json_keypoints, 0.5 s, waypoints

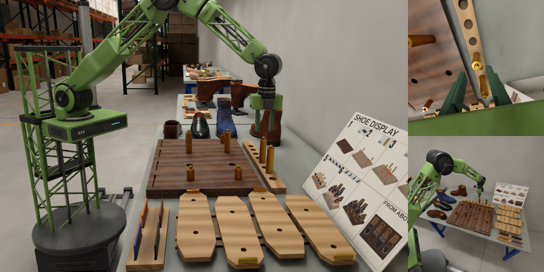R 976 168 153, 0 0 -100, 80 60 0, 40. Base. Camera 1383 -893 467, -51 81 -29, 84 54 1
{"arm": {"points": [976.8, 167.4, 273.1, 952.5, 149.7, 153.1, 1000.4, 185.7, 153.1]}, "base": [0.0, 0.0, 0.000]}

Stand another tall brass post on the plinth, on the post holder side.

{"arm": {"points": [977.8, 167.9, 209.6, 954.0, 150.3, 89.5, 1001.9, 186.4, 89.7]}, "base": [0.0, -0.1, 0.000]}
